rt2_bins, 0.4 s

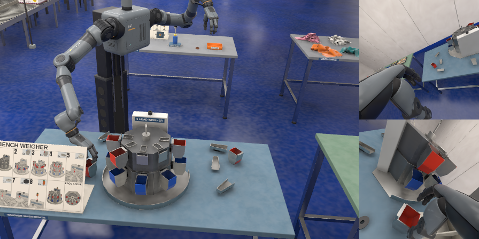R 335 -661 837, -1 1 -100, 99 11 0, 69, tips 16 4 124, 27 89 125, 6 89 124, -13 40 67. L 469 281 1313, 1 1 -100, -86 51 0, 69, tips 17 -4 124, 27 -89 125, 6 -89 125, -13 -40 67. Base. Camera 1412 -1553 1865, -45 74 -51, 84 54 5

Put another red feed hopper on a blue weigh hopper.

0 128 128 121 127 129 128 71 128 128 128 128 128 128 128 128 128 128 128 128 128 128 128 128 128 128 71 128 128 128 128 128 128 128 128 128 128 128 128 128 128 128
